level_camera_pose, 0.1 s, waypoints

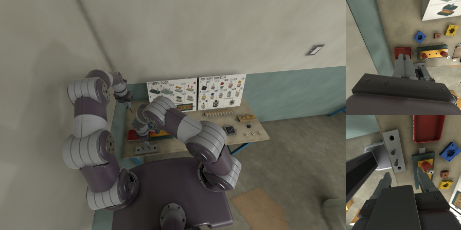R -175 746 311, 0 100 0, -13 0 99, 72. L -299 605 493, 0 100 1, 98 1 -17, 4. Camera 883, 0 82 57, 100 0 0
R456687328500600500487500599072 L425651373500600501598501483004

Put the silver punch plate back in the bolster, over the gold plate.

R451694321500600499487501599072 L425651373500600501598500482000
